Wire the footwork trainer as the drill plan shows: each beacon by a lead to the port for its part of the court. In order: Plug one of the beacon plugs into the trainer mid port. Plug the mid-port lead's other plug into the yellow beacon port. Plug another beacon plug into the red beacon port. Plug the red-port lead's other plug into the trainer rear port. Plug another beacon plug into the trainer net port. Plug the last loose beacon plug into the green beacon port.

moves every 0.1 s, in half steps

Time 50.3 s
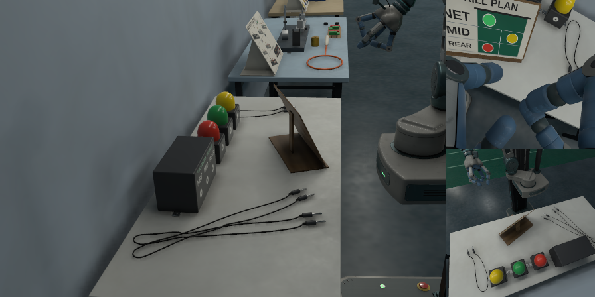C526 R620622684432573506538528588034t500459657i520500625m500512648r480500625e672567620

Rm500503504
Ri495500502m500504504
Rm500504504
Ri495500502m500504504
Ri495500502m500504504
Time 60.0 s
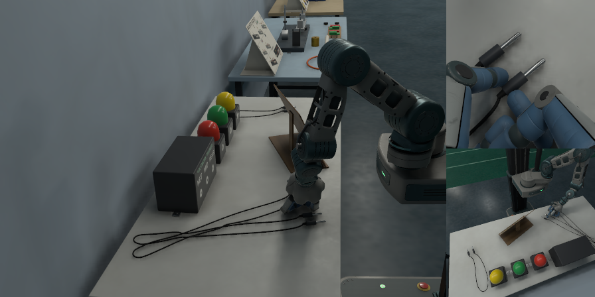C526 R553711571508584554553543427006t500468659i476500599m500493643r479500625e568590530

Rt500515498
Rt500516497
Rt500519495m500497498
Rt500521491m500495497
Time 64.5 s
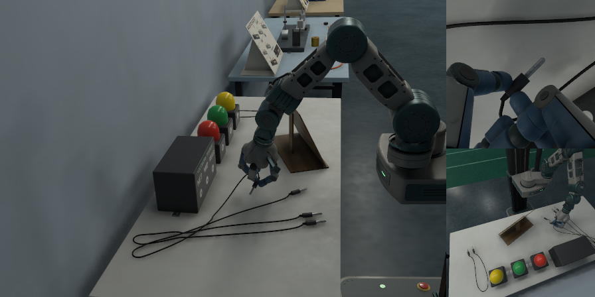C526 R514696585480594527413470539004t500474656i476500599m500497645r479500625e574582552

R481496517480552523500
R481498517479552521500
R481496515480552520500
R482498513479552519500
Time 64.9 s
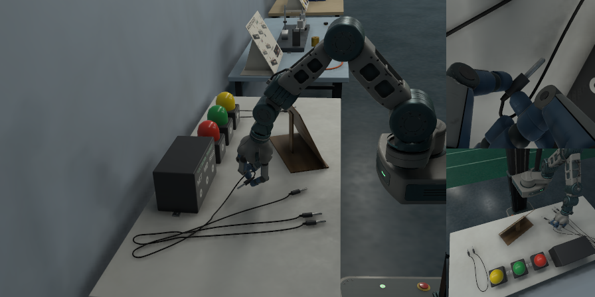C526 R510695588475594522440467573004t500474656i476500599m500497645r479500625e574583556

R482500513479552519500
R479502516478552517500
R477504513478552517500
R474506513476552516500
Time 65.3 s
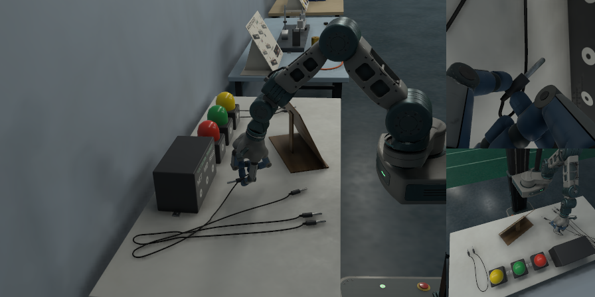C526 R505696591471594517477476594004t500474656i476500599m500497645r479500625e572584560

R467510514476552516500
R461512513478548514500
R461514511481540512500
R467514508485528508500
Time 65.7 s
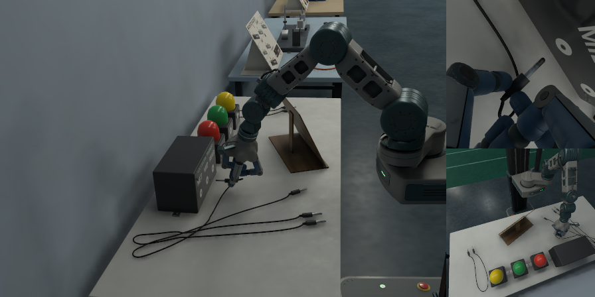C526 R497698593468594513511490599004t500474656i476500599m500497645r479500625e567587564

R480508507493514504500
hold
hold
R501500499
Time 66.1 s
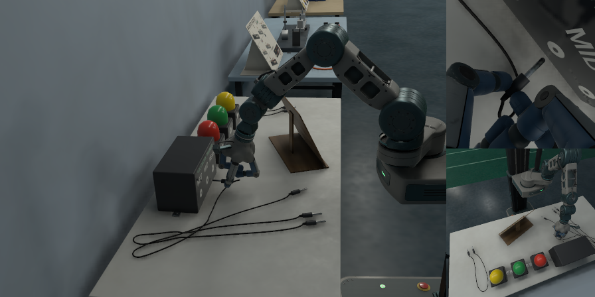C526 R496699594467594513514492599004t500474656i476500599m500497645r479500625e565589566

R497500500500502500500
R486498505497502494500
R474496513498502489500
R471498513498500491500
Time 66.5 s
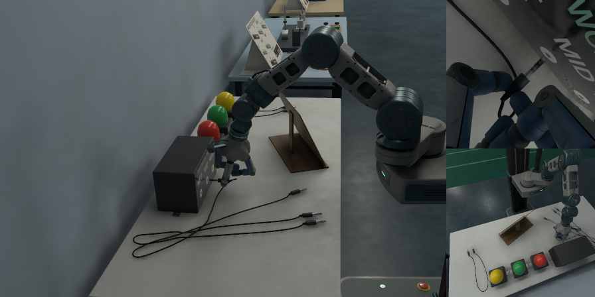C526 R492699595472595512515492598004t500474656i476500599m500497645r479500625e562590567

R477500507499500496500
R483500505
R484500503501500501500
R484500503502500509500e504508496
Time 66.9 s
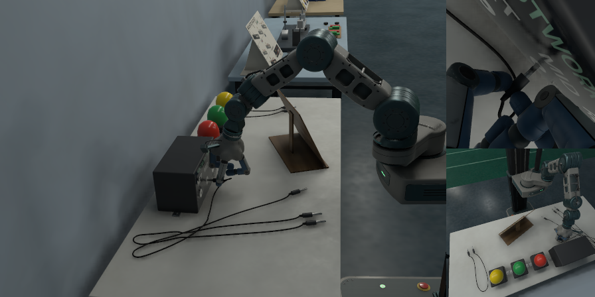C526 R489699596473595512515492599004t500474656i476500599m500497645r479500625e559592568

R486502502504500513500
hold
R494500503501500504500
hold
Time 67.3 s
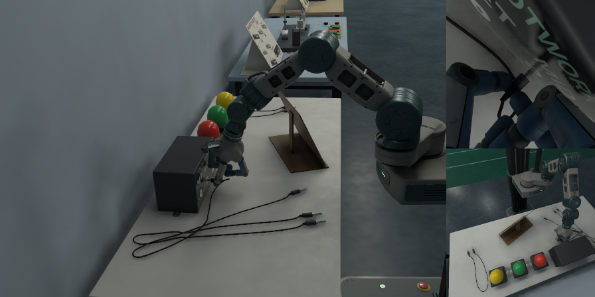C526 R487699596468594513515492598004t500474656i476500599m500497645r479500625e560593567

hold
R499500501t500498501m500500501
Rt500496502m500513508
Rt500495503
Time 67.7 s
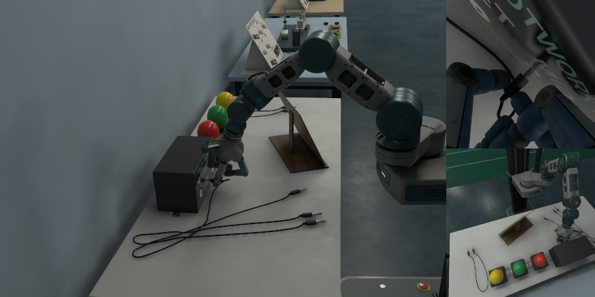C526 R487699596467594513515491598012t500471658i476500599m500502649r479500625e560593567

Rm500513508
Rt500500501m500514507
Rt500503499m500512505
Rt500503498m500508503
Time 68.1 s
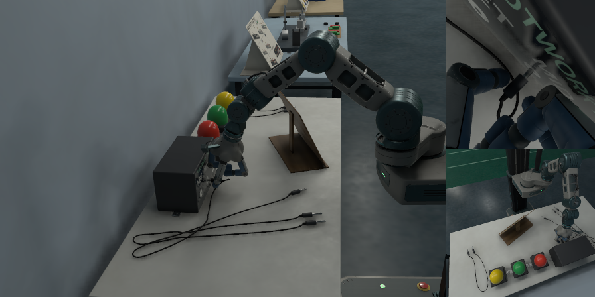C526 R487699596467594513515491598028t500470659i476500599m500517657r479500625e560593567

Rm500503501
Rm500500501
hold
hold
R509500495498500504500
